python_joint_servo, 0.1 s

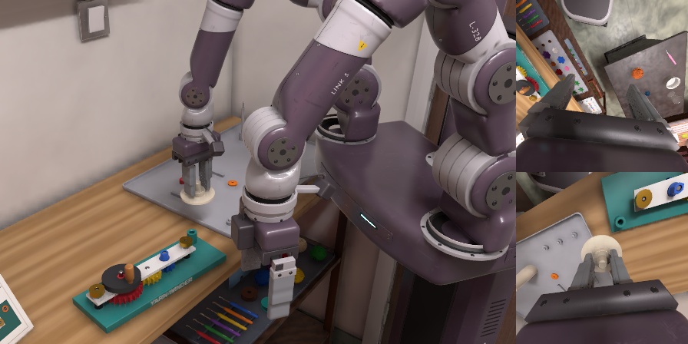R joints 20 13 42 106 -3 19 50, 346 -297 122, -1 -1 -100, 93 38 -1, 31. L joints -4 15 9 122 0 35 4, 378 169 233, 0 0 -100, 0 100 0, 94. Torso joints 731. Base. Camera 623 717 743, -33 -81 -48, -93 36 5
right.servo_j([0.350, 0.233, 0.725, 1.858, -0.044, 0.330, 0.874])
right.gripper.move(0.031)
left.servo_j([-0.064, 0.260, 0.150, 2.128, -0.004, 0.605, 0.067])
left.gripper.move(0.094)
torso.move(0.731)
base.move(0.000, 0.000, 0.000)

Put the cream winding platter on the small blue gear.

right.servo_j([0.183, 0.298, 0.693, 1.778, 0.004, 0.372, 0.991])
right.gripper.move(0.019)
left.servo_j([-0.063, 0.259, 0.150, 2.129, -0.001, 0.605, 0.064])
